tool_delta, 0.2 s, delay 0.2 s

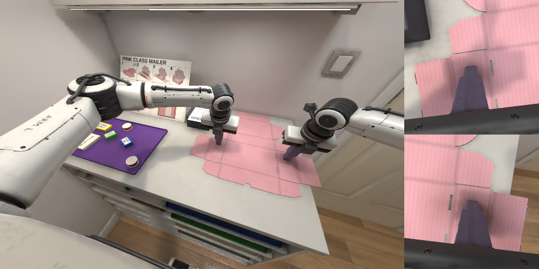R 341 433 335, 8 96 25, 95 0 -31, 0. L 75 433 420, 8 96 25, 95 0 -31, 0. Base. Head 17 43. Camera 451, 0 68 73, 100 0 0

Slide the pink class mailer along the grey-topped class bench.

R472488497500499501501 L475487498500499501501 B500500500 E500500
